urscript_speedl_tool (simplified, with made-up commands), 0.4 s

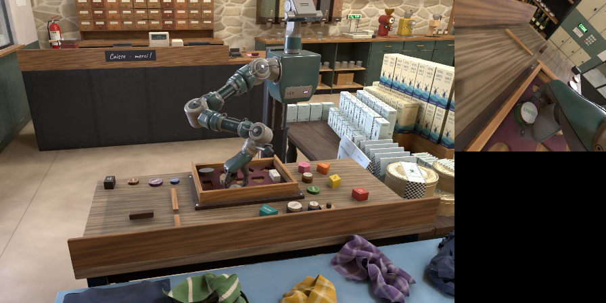R 34 662 1176, 0 100 -2, -93 -1 -37, 33, tips 14 14 124, 14 79 125, 6 44 63, -11 43 56, -22 41 51. Base. Camera 699, 0 40 92, 100 -1 0

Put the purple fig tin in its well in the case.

speedl(in_tool([0.059, -0.049, -0.116, 0.02, 0.12, -0.23]), a=5)
rq_move(151)
set_thumb([0.002, -0.008, 0.000])
set_index([0.003, 0.012, 0.000])
set_middle([0.000, -0.002, 0.023])
set_ring([0.001, -0.006, 0.020])
set_little([0.001, -0.003, 0.015])
set_base([0.000, 0.000, 0.000])
